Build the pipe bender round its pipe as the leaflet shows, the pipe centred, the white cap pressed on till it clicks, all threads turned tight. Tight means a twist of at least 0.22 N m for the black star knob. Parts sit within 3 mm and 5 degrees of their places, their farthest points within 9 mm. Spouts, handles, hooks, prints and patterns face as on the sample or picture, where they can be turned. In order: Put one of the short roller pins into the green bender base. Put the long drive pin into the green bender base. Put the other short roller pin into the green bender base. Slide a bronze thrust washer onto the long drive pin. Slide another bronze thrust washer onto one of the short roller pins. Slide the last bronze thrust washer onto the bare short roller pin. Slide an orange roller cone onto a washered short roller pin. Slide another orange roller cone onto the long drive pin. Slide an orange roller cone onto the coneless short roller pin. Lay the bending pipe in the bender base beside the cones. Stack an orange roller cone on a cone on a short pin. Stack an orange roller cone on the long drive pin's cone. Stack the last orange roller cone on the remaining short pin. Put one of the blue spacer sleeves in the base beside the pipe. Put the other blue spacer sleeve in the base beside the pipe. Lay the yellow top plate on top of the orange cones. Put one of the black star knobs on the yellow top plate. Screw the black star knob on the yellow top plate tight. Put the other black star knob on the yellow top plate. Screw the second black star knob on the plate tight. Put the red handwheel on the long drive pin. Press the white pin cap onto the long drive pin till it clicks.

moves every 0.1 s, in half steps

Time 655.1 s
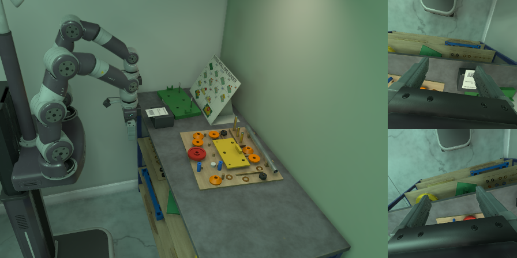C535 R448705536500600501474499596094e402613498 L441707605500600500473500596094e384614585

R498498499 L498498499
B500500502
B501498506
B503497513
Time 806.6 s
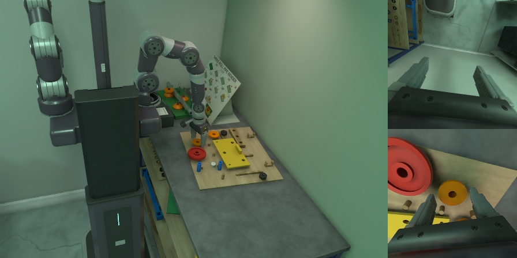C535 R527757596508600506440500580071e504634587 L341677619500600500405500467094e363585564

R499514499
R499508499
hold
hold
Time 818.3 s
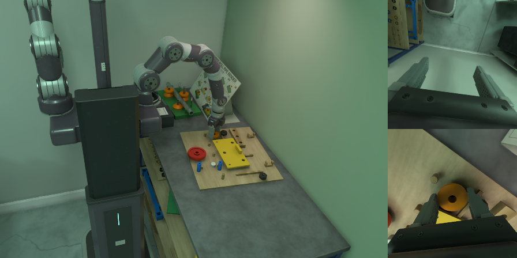C535 R549759616500600501555499583059e521641602 L341677619500600500405500467094e363584565

R493452504500496500500
R479444524500484500500
R459448547500472500500
R446456562500464500500
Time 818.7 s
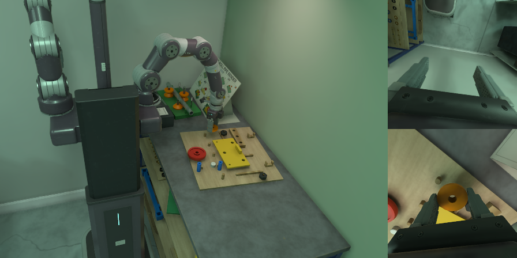C535 R546751619500600501549499587059e516632604 L341677619500600500406500467094e363584565

R441464568500462500500
R439470569499460501500
R441472568500460503500
R442474566501460501500
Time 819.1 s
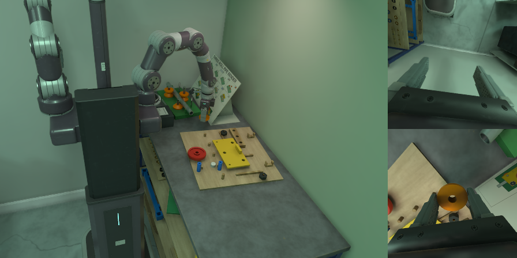C535 R533743635500600500520500598059e506626612 L341677619500600500405500467094e363584565

R442476569501460501500
R439478569500458500500
R441478571500458500500
R438478571501460501500
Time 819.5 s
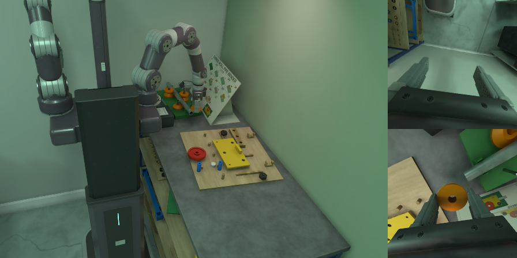C535 R522739648501600500494500600059e497623620 L341677619500600500405500467094e363584565

R439478572501460501500
R438480573501460501500e456504530 Le500498500
R436482575501458501500
R433486578501458501500
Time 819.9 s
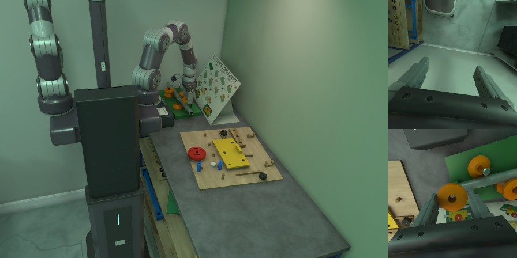C535 R509735663501600500466500594059e488623626 L341677619500600500405500467094e363583565

R433490575499460501500
R445500564500468500500
R458510548501476501500
R477510525
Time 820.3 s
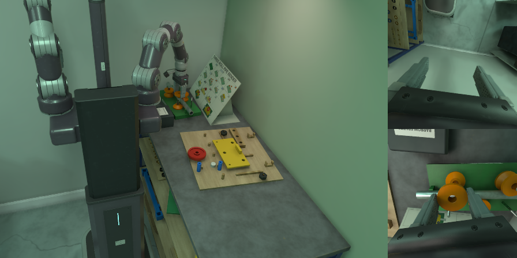C535 R496735679500600499442501581059e481627634 L340677619500600500405500467094e363583565

R492502508501496501500
hold
hold
hold
